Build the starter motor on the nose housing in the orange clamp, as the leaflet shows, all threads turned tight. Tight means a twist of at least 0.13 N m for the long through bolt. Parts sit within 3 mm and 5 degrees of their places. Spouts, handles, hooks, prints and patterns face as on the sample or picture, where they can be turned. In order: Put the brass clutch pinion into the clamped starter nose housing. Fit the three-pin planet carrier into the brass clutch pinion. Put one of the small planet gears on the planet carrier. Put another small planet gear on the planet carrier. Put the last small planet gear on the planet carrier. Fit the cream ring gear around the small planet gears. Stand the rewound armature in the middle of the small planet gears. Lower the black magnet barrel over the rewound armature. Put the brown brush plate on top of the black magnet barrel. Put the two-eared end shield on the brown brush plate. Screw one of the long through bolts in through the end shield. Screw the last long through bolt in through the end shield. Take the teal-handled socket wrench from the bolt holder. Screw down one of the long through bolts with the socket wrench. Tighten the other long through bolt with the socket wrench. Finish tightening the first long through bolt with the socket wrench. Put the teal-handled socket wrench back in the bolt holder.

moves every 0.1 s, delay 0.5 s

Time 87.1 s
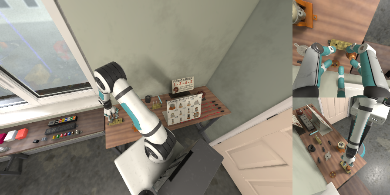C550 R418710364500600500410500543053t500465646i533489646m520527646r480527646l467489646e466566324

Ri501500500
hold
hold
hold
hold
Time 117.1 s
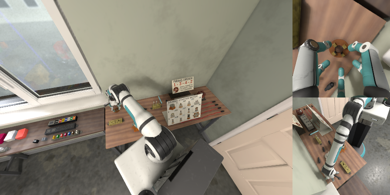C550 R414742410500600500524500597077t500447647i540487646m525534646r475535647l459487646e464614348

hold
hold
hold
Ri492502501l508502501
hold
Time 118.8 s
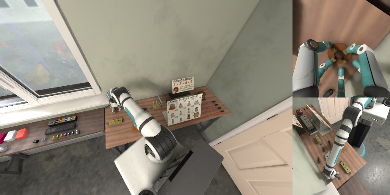C550 R414749409500600500524500597077t500447647i534490648m525534646r475535647l467491647e463621348

R505467497500502500500
R510463492500502500500
R516462488500503500500
R522464483500503500500
R529466479500503500500
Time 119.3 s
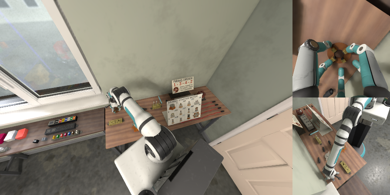C550 R414747409500600500525500597077t500447647i534489648m525534646r475535647l467489647e464617348

R535468475500503500500
R538471472499504500500
R539474470499504500500
R540476470499503499500
R540476470500503499500
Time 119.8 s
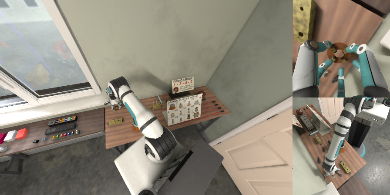C550 R421728403500600501529499596077t500447647i534489648m525534646r475535647l467489647e468591345

R540475470500504500500
R540475470499504500500
R540476470499503499500
R540476471500503499500
R540476470500503500500
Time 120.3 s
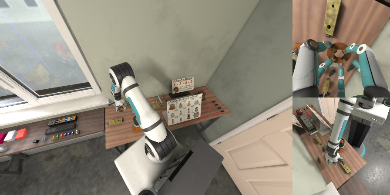C550 R441714389500600501535499594077t500447647i534489648m525534646r475535647l467489647e479568337

R539477470499503500500
R537480472499503499500
R533485476499504499500
R527492480
R520499485500503500500
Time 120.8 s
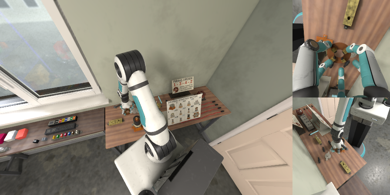C550 R462701373500600501541499591077t500447647i534489648m525534646r475535647l467489647e492550325

R513508491500503500500
R507514495500503499500
R503517498
R501516500
R500509500
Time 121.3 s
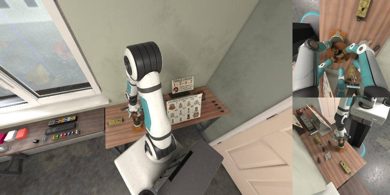C550 R479694360500600501546499589077t500447647i534489648m525534646r475535647l467489647e502542315

hold
hold
hold
hold
hold
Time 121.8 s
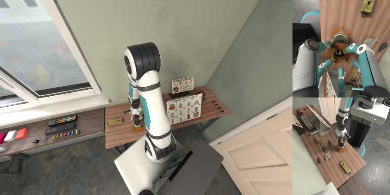C550 R481701358501600501549499587077t500447647i534489648m525534646r475535647l467489647e499546321

hold
R502500500500500501500
R502502501501500501500
R502504501
R501505500
R501505500
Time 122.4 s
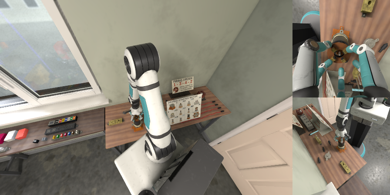C550 R481701358501600501549499587077t500447647i534489648m525534646r475535647l467489647e499546321

R501505499
R501505499
R501505499
R501505500
R501505500
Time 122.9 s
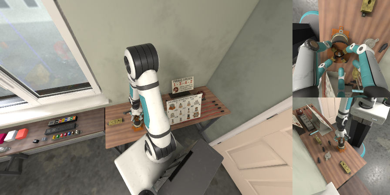C550 R481703359500600502549499587077t500447647i534489648m525534646r475535647l467489647e498547323

R501506499
R501505499
hold
hold
hold
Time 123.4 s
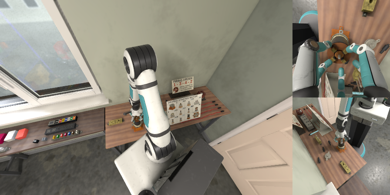C550 R481706359500600502549499587077t500447647i534489647m525534646r475535647l467489647e497549325

hold
hold
hold
Ri492500498l508500498
Ri499500500l501500500
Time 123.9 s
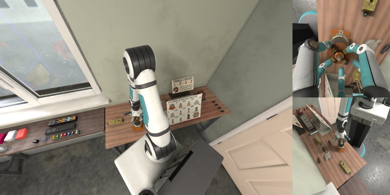C550 R481708359500600502549499587077t500447647i534489647m525534646r475535647l467489647e497549326

Rt500499500i501500500l499500500
Rm501501500r499501500
Rt500498500i501499500m501502500r499502500l499499500
R501499500t500498500m502502500r498502500l499499500
R501497500t500495500i505498500m503505500r497505500l495498500
R501494499t500495500i509497499m505507500r495507500l491496499
R502491499t500497500i510497499l490496499
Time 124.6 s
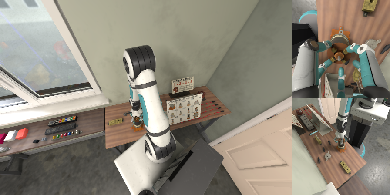C550 R481708359500600502549499587078t500446647i536489648m526535646r474536647l465489647e497549326

R502489499i510497499l489496499
Rt500502500i508497500l491497500
R501497500i505498500
Rt500503500
Rt500503500l499500500
R501498499500501500500t500501500i498501500m499499501r501498500l502501500
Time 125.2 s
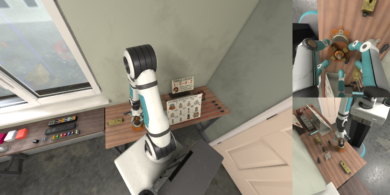C550 R482705359500600502549498587093t500441647i545485647m531542646r470542647l455485647e498547323

R500490501500502500500t500504500i495502500m497496501r503495500l505502500
R500482503500503500500t500507500i491503500m495493500r505493500l509503500
R498481508500504500500t500510500i489504500m493491500r506491500l511503500
R497486513500504500500t500511500i489504500m493491500r507491500l512504500
R495494522500504500500t500511500i489504500m493490500r507490500l512504500
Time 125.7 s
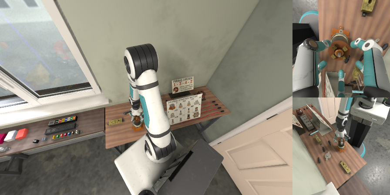C550 R482704359500600502550498587091t500445647i550483647m531542646r469543647l450484647e499547323

R493503528499505501500t500512500i489504500m493490500r507490500l511504500
R490511535499505501500t500512500i488504500m493490500r507490500l511504500
R489517540500505500500t500512500i489503500m493490500r507490500l511504500
R488520544500505500500t500511499i494502499m496495499r504495499l506502499
R488521544500505500500t500506499i495501499m497496499r503496499l505501499
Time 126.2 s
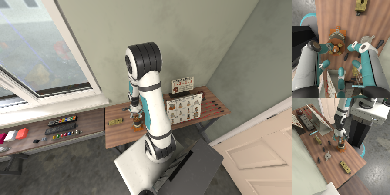C550 R480697365500600502555498583064t500457647i537488647m523531647r477531647l464488647e500545320

R489519540501505500500t500502499m498498499l503501499
R491518535501505500500t500506497i489503495m493491495r506491495l511503495
R492521529501505501500t500501500i499500500m499500500r500499500l501500500
R493526524500505501500t500502500i497501499m498497499r502497499l503501499
R495533519500505500500t500509495i487504493m492489493r508489493l513504493
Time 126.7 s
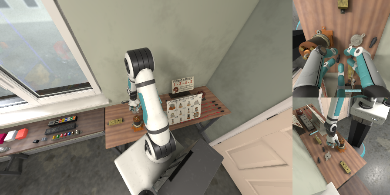C550 R473706386500600500563500578035t500474646i524492647m515520646r485520646l476492647e495557336

R496539514501504500500t500500501i503499502m502502502r499502502l497499502
R498539509501504501500t500504499i495502498m497496498r503496498l505502498
R499534504500504501500t500495504i510497505m506508505r494508505l490497505
R500525501500504500500
R501518500501504500500
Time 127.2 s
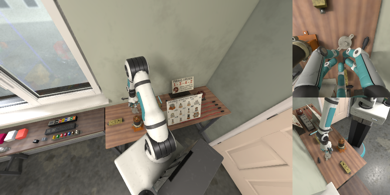C550 R469720401500600499570500571022t500478645i517494644m510514644r489514644l483494644e491573348

R501509500
R501502499
hold
hold
hold
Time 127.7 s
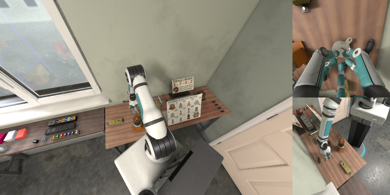C550 R468736404500600500575500566028t500478647i521493646m513518646r487518646l479493646e488586355

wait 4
R500509499
R500518498
R500521498
R500516500500500500500
R501509500
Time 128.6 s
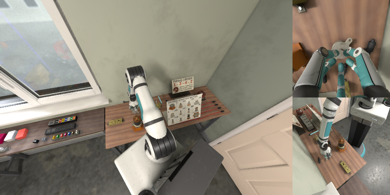C550 R468737404500600500576500565030t500477647i522493647m513518647r486518647l478493647e488587355

hold
hold
R500499499
hold
hold
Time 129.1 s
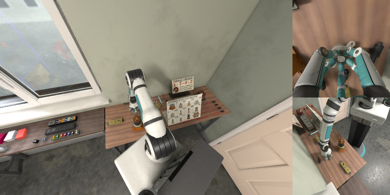C550 R468746404500600500576500565030t500477647i522493647m513518647r486518647l478493647e487594357

hold
R500499499
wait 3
Rt500504500i497501500m498497500r502497500l503501500
Rt500506500i493502500m496494500r504495500l507502500
Ri490503500m497496500r506492500l510503500
Rt500506500i495502500m497495500r503496500l505502500
Rt500506499i497501499m499499499r501499499l501501499
Rt500506496i491503494m494492495r506493494l509503494
Rt500511493i483506489m489485489r511485489l518506489
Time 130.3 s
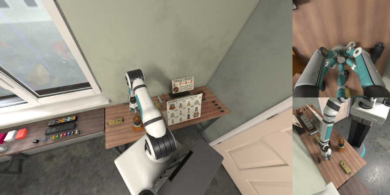C550 R468746404500600500576500565027t500479647i521493647m513517647r487518647l479493647e487594358

Rr512484489
Rr511485490
Ri485506491m489487491l516505491
hold
hold
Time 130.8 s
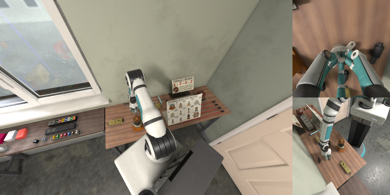C550 R468746404500600500576500565019t500484647i515495647m511514647r489515647l484495647e487594358

R500488499500497500500
R500476499500494500500
R501463499500492500500
R502455496500490500500t500511494m489486490l517506490
R502449493500489500500t500512493i482507489m487484488r513484488l519506488
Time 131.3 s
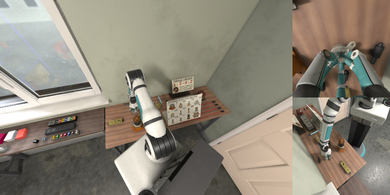C550 R468746404500600500576500565017t500485646i515495646m510513646r490514646l485495646e487594358

R503448489500488500500t500514492i480508487m486483486r514482486l521507486
R504452485500488500500t500514491i479508486m485482485r515481485l522507485
R505458481500488500500
R507466476499488499500i480508487m486482486
R508473472499488499500
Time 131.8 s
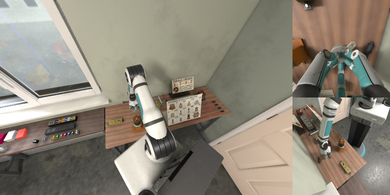C550 R468729403500600500566500575017t500485646i515495646m510513646r490514646l485495646e490578351

R509476465500487500500
R511475458500487500500
R512474453499487500500
R512473452499488500500
R512476454500488499500
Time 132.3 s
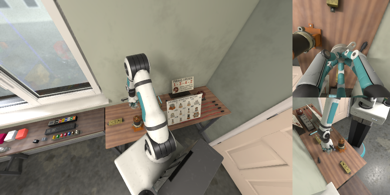C550 R470707393500600500548500588017t500485646i514495646m510513646r490513646l485495646e494560338

R511480459500488499500
R509488467499489500500
R507496475499489500500
R505507484499490500500
R503515491499491500500
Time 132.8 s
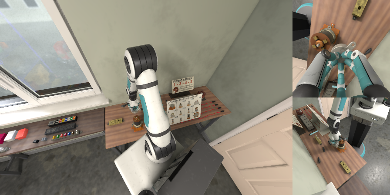C550 R476694371500600501526499597017t500485646i514495646m510513646r490513646l485495646e500544318

R502519496500494500500
R501517499500497500500
R501510500
Rt500514492i480509487m485482485l522508486
hold
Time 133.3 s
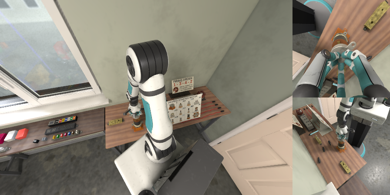C550 R479692357500600500506500600017t500485646i514495646m510513646r490513646l485495646e502541313

hold
hold
hold
R502499500
hold
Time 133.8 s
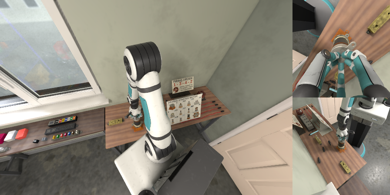C550 R480698356500600500501500600017t500485646i514495646m510513646r490514646l485495646e500543317

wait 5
R501501500501499499500
R501503500502498498500
R501504499502498498500
R501505499
R501505499
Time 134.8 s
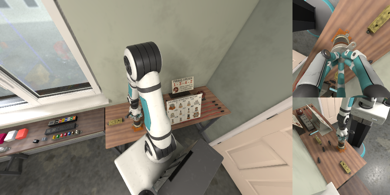C550 R480698356500600500501500600017t500485646i514495646m510513646r489514646l485495646e500543317

R501505500
R501505500
R501505499
hold
Rt499513493i481509487r516481485l522509486
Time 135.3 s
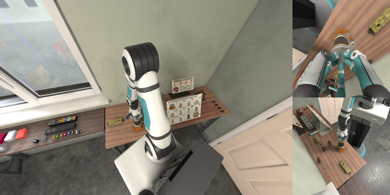C550 R480700356503600502499498600017t500485646i514495646m510513646r489514646l485495646e498545319

hold
hold
hold
hold
hold
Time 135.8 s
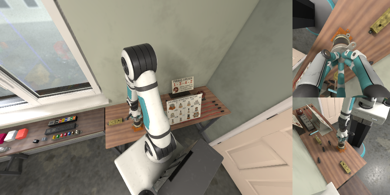C550 R480703356503600502499498600017t500485646i514495646m510513646r490514646l485495646e497546320

hold
R501499500t499508496i488506493m490489492r510488492l514505492
Rt500501499i498501499m498498499r502498499l503501499
R502499500t500499500i501500500m500501500r500501500l499500500
hold
Rt500499499i500500499m500500499r500500499l499500499
R501499499i501500499m500500499r500500499
R501497499t500496499i504499499m502503499r498503499l496499499
R501494500t500494501i507498500m504505500r496505500l493498500
R501491500r497505500l494498500
R501489499t500496501i504499501m502503501r499503501l497499501
R501492499
hold
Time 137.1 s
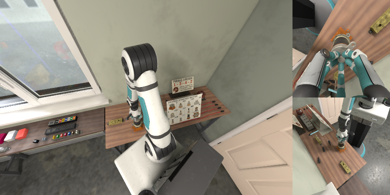C550 R480702356503600502499498600022t500482646i517494646m511516646r488516647l482495647e497546320

Rm500499500r500499500
hold
R502499500t500502500i498500500m499498500r501497500l503500500
R503494502500495500500t500505500i495501500m497496500r504495500l506501500
R506490506499489500500m497496500
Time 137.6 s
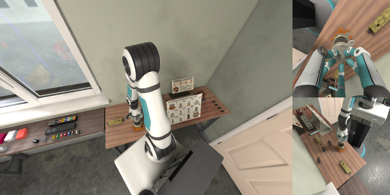C550 R480698356503600503499497600034t500476647i523493647m514520647r486520647l477493647e499544317

R510491512499486500500t500505500i495502500m496495500r504495499l506502499
R515494519499485500500t500505500i495502500m496495500r503496499
R520498526500484500500t500503499i496502498m497496498r503496498l505502498
R524502531500483500500t500508496i489504494m493491494r507490494l512504494
R527505535499482500500t500501500i498500499m499498499r501499500l501501500
R529507537499482500500t500505497i492502496m495493496r504494496l506502496
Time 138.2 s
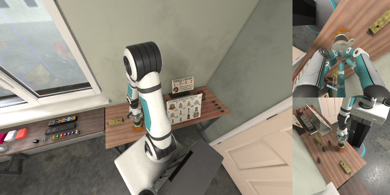C550 R481696358503600502489498599024t500480647i519493647m512516647r489516647l482494647e501543316

R529508537500482500500t500504498i494502497m495494497r503495497l505502497
R529507537500481500500t500498501i503499502m502503502r498503502l497499502
R529507537500481499500t500499501i502500501m500501501r500501501l499500501
R529507537500481499500i501500501r501500500
R528507537500482500500t500499501i502500502m502502501r499502501l497499501
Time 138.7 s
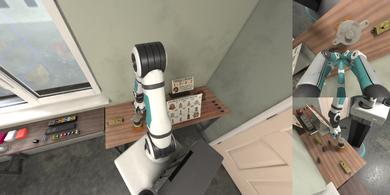C550 R493697374502600501459500591010t500486645i512496644m507510645r493510645l489496645e507547326

R528507537500482500500m502502501
R527508535500482500500
R526508533501483500500l499500501
R522509528501484500500
R517509522500484500500
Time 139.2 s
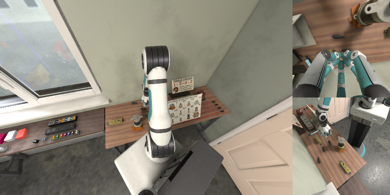C550 R508701394501600500430501572010t500486645i512496645m507510645r493510645l488496645e514555338

R511509514500485500500
R506509508500487500500
R503505502501492500500
hold
hold
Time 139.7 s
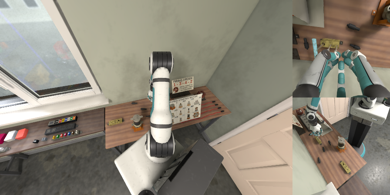C550 R520706412500600500412500547015t500485646i514495647m509512646r491512646l485495647e520565348

R500499499
hold
hold
hold
hold
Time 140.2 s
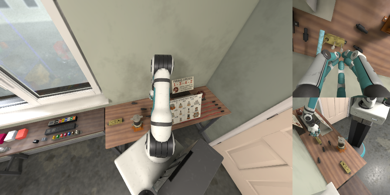C550 R523709415500600500405500532015t500485646i514495647m509512646r491512646l485495647e521568350

hold
hold
R499499498
hold
hold
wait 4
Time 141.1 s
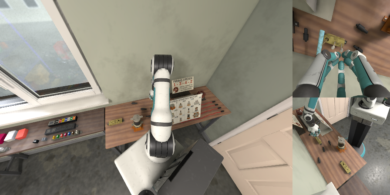C550 R523710415500600500405500532015t500485646i514495647m509512646r491512646l485495647e521568350

R500507498
R501515498
R501521499
R500523499
R500519499
R500513499
R500506498
R500502498
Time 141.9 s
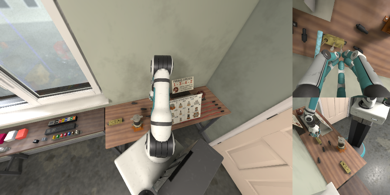C550 R523714415500600500405500532015t500485646i514495647m509512646r491512646l485495647e521572353

hold
hold
Rt500502500i498501500m499499500r501499500l502501500
Rt500505500i495502500m497497500r502496500l505502500
Ri495502500m497496500
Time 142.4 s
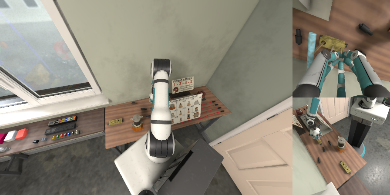C550 R523722415500600500405500532015t500485646i514495647m509512646r491512646l485495647e521576355

Rt500505500i494502500m497496500r503496500l505502500
Rt500505500i493502501m497495500
Rt500503498i494502496m497496497r503496497l505502497
Rt500507495i487504491m493490492r507490492l512504492
Rt500512491i481506485m490485487r511485487l519505487
Rt500513492i481507486m489484488r512485488l519506487
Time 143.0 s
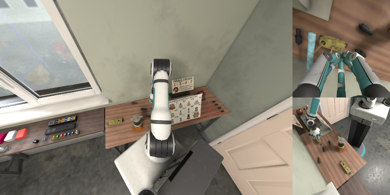C550 R523722415500600500405500532009t500488647i511497648m507510647r493510647l488496648e521576355

Rt500512493m490486489r511486489
hold
Rl518505488
hold
R500497499
R500488499
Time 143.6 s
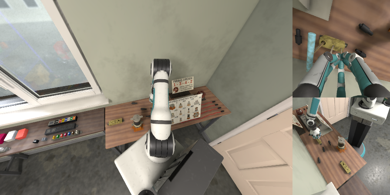C550 R523722415500600500405500532005t500490646i510497647m506509646r493509646l490497647e521576356

R500478499
R500469499
R500465499500499500500
R500469498499492500500
R499475496499485500500
R495478491500479500500
R491479483500474500500
